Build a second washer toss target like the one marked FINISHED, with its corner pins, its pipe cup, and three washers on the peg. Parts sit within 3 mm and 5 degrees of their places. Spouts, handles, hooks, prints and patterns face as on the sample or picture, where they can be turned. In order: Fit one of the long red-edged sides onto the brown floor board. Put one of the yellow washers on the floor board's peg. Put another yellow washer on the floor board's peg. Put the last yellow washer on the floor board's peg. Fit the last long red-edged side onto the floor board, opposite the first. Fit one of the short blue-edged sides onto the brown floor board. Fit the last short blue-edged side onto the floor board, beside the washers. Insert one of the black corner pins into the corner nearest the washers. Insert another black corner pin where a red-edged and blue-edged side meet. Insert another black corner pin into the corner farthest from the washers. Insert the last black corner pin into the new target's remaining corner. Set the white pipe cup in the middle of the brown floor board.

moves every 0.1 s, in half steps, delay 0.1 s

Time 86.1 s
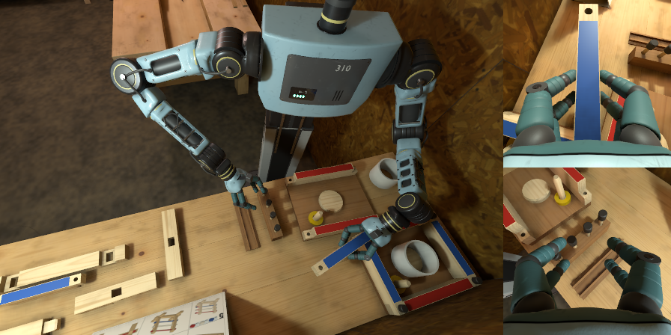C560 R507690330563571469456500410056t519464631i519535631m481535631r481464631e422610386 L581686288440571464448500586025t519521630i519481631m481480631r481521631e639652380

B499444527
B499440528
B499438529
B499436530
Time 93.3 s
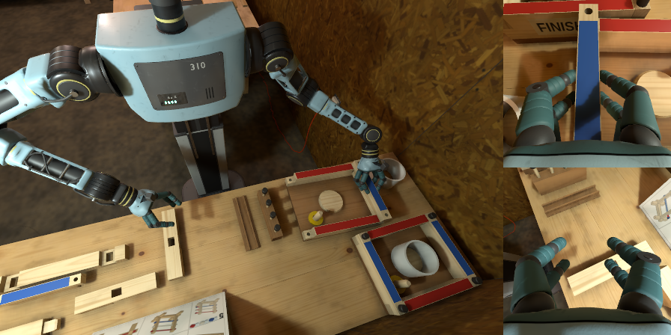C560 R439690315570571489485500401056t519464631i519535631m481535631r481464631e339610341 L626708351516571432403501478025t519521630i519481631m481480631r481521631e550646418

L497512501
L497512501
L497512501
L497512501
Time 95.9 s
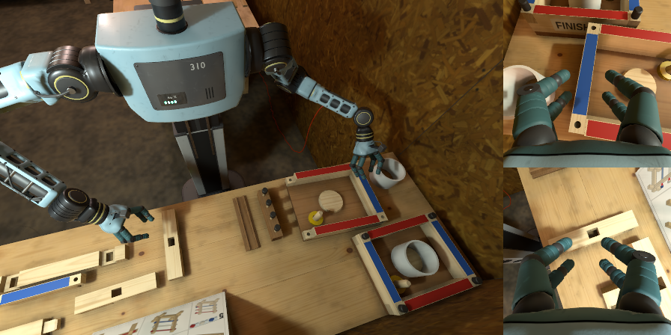C560 R413693300555583498496500400038t519472631i519527631m481527631r481473630e338597339 L618692366529571436409501459048t519532631i519469631m481468631r481532631e532643438

R378510431500486528500 L445488625498456499500
R378510431498486527500 L452496612498460499500
R378510431498486529500i500502500m500502500 L459498594500466500500
R378510431498484529500 L471500568500476500500
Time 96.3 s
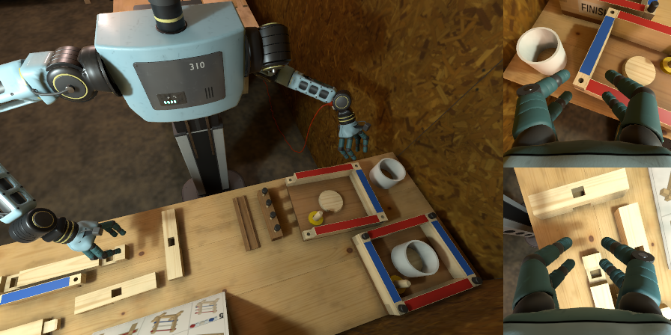C560 R392694289542591502505500400040t519472631i519528631m481528631r481472631e338597338 L609690386544571445421500438048t519532631i519468631m481468631r481532631e513640444

R378510431498484529500 L482500542499484502500
R380512432497486531500 L492500523
R378512431495486530500
R380512432495486530500
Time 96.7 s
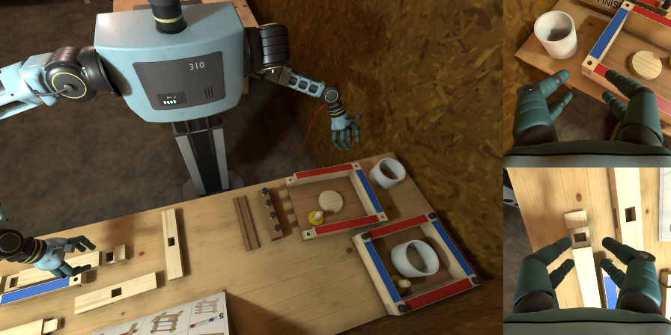C560 R371696277527596504514500401041t519472631i519528631m481528631r481472631e339603336 L606690393549571449427500431048t519532631i519468631m481468631r481532631e508639445

R380512432493484530500
R382512433493484530500
R385512436493486530500
R401510446495488526500
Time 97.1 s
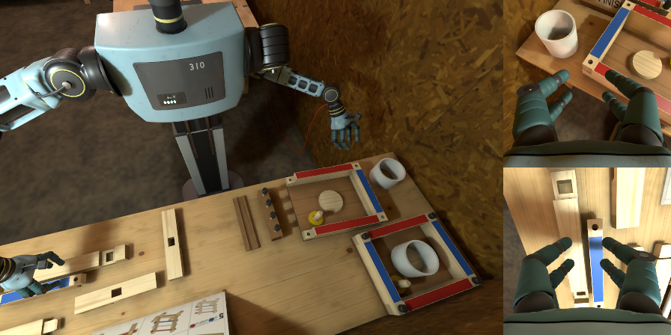C560 R351698265512599503523500403041t519472631i519528631m481528631r481472631e344611332 L606690394549571449428500431048t519532631i519468631m481468631r481532631e508639445

R422508458494490521500
R450506473
R472504483
R488502493498500506500
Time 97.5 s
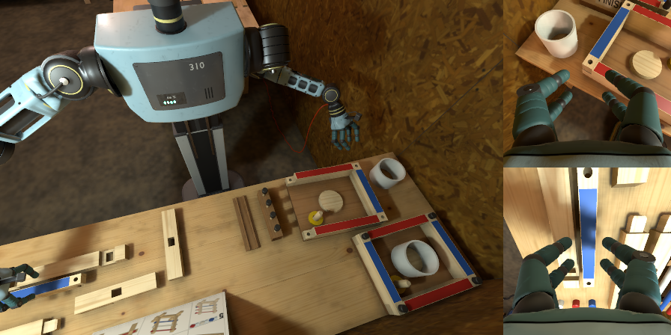C560 R338699259502600501528500404041t519472631i519529631m481528631r481472631e347615328 L606690394549571449428500431048t519532631i519468631m481468631r481532631e508639445

hold
hold
hold
hold
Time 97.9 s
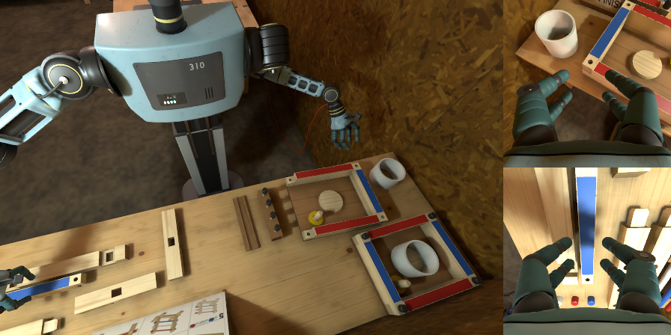C560 R337700258501600500527500404041t519472631i519529631m481528631r481472631e348616328 L606690394549571449428500431048t519532631i519468631m481468631r481532631e508639445

hold
R502498501
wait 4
L502504501
R503498499 L504504501
hold
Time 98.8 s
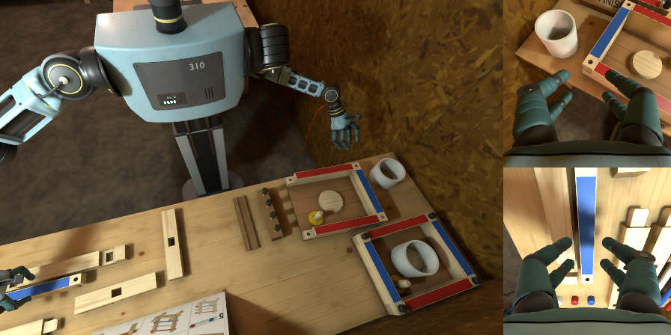C560 R337699258500600500527500404041t519472631i519529631m481528631r481472631e348616328 L606690394549571449428500431048t519532631i519468631m481468631r481532631e508639445

hold
hold
R499502502
R501514503
R503530503
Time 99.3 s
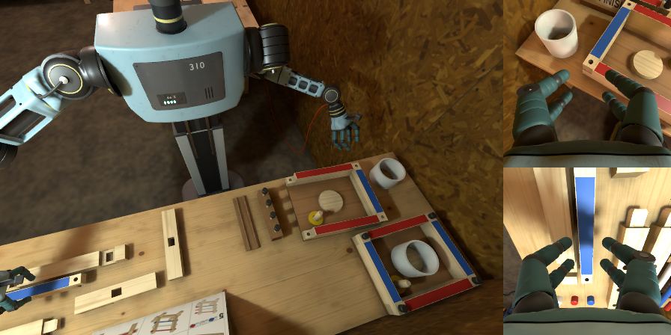C560 R337700258500600500527500404041t519472631i519529631m481528631r481472631e348616327 L607690394549571449428500431048t519532631i519468631m481468631r481532631e508639445

R503548503
R501558503
R502556501
R502548501t500506500i500495500m500495500r500506500
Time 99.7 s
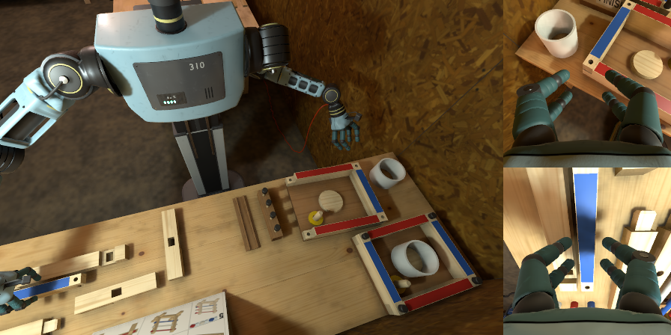C560 R337708258501600500527500404041t519472631i519529631m481528631r481472631e352621325 L607690394549571449428500431048t519532631i519468631m481468631r481532631e508639445

R501530503
R499516502t500506500i500495500m500495500
Rt500506500i500495500m500495500r500506500
Rt500501500i500495500m500495500r500506500
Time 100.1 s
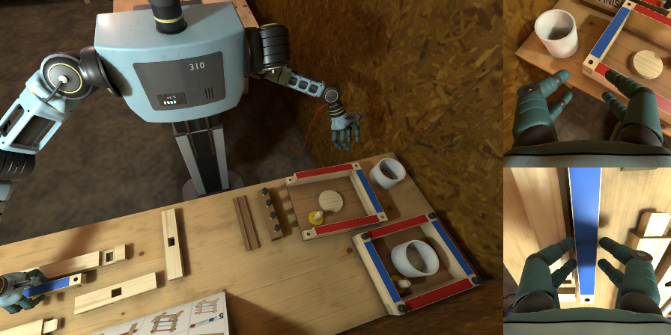C560 R337713258501600500528500404030t519478632i519524631m481524631r481477631e355624324 L607690394549571449428500431048t519532631i519468631m481468631r481532631e508639445

Ri500495500m500495500r500506500
Rt500505499i500496499m500496499r500505499
Rt500510497i500491497m500491497r500511496
Rt500514495i500485494m500485494r500518493
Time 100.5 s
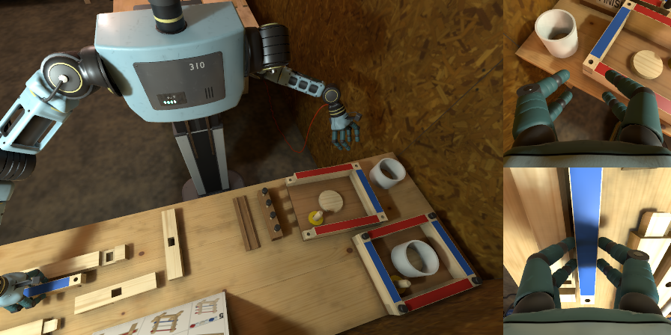C560 R337713258500600500527500404027t519479632i519521631m481522631r481479632e355624324 L607690394549571449428500431048t519532631i519468631m481468631r481532631e508639445

Ri500484494m500484494
hold
R502498501i500483494
hold
R502488501
R504472501
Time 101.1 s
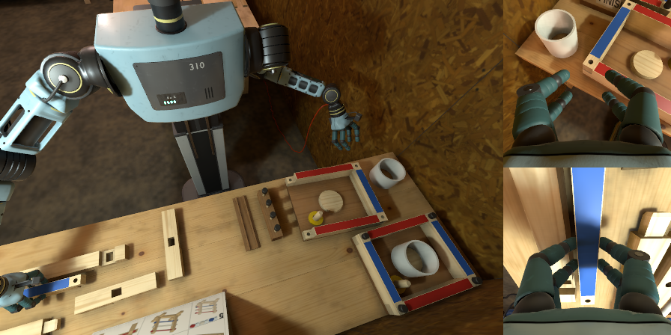C560 R337713258500600500528500404025t519481631i519522631m481521631r481480631e355623324 L607690394549571449428500431048t519532631i519468631m481468631r481532631e508639445

R510446502500496500500
R524418505500492500500
R548400509500488500500
R577398511500480500500e453434529
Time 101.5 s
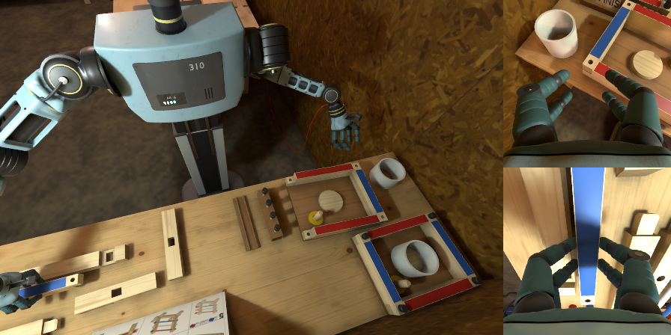C560 R339704258500600500530500405025t519481631i519522631m481521631r481480631e348617328 L607690393549571449428500431048t519532631i519468631m481468631r481532631e508639445

R603412515500474500500e466442517
R622434517500468500500
R632452517501466498500
R639466517501464498500
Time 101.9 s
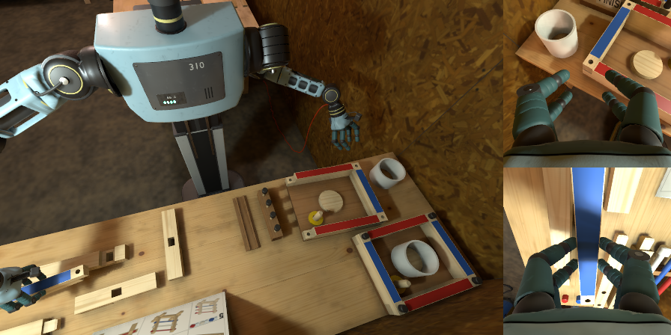C560 R356690260499600499544500410025t519481631i519522631m481521631r481480631e344609331 L607690394549571449428500431048t519532631i519468631m481468631r481532631e508639445

R643476517501464498500
R645482517501464498500
R644482515501464498500
R643482517501464498500t500510497m500483494
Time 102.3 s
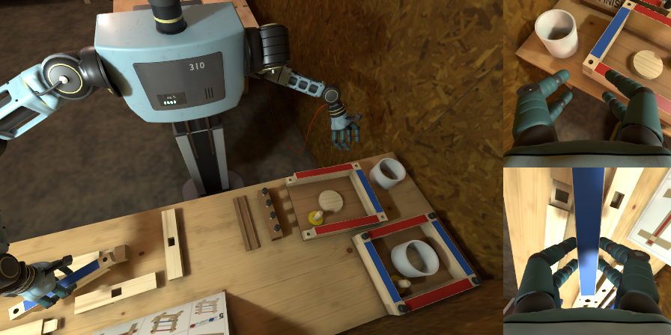C560 R380687262500600500561500421025t519481631i519522631m481521631r481480631e347613328 L607690394549571449428500431048t519532631i519468631m481468631r481532631e508639445

R641482516501464498500
R641482516500464500500
R637482517500464500500
R627482515500466500500
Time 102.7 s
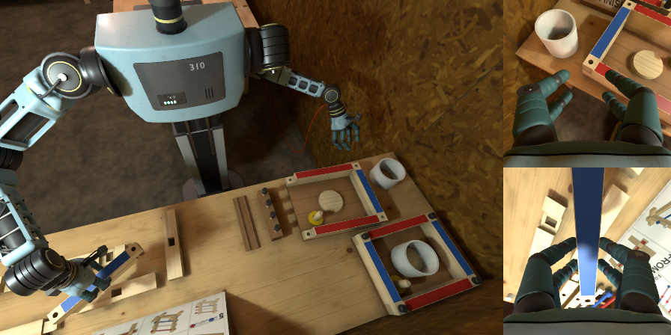C560 R403684265500600500577500436025t519481631i519521631m481521631r481480631e355621321 L607690394549571449428500431048t519532631i519468631m481468631r481532631e508639445

R606486514501472498500
R578488510499480497500
R548492507499488497500
R524496505
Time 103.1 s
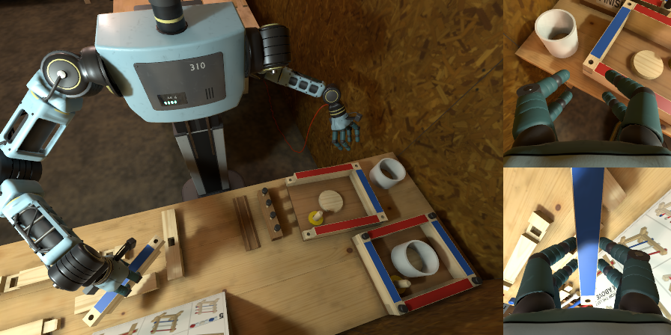C560 R420682266500600500586500448025t519481631i519521631m481521631r481480631e363625316 L607690394548571449428500431048t519532631i519468631m481468631r481532631e508639445

hold
R501498503500498500500
hold
hold
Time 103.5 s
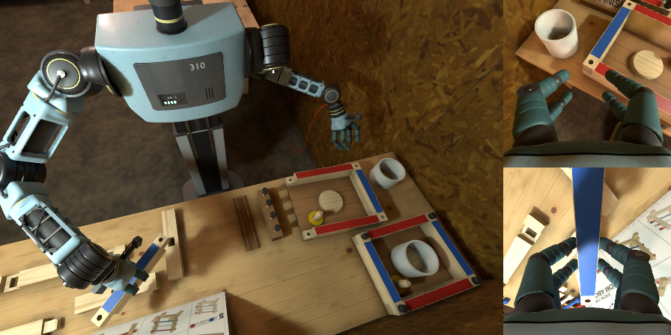C560 R422682267500600500587500450025t519481631i519521631m481521631r481480631e364625316 L607690394548571449428500431048t519532631i519468631m481468631r481532631e508639445

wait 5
R497498501
hold
hold
hold
B500501501
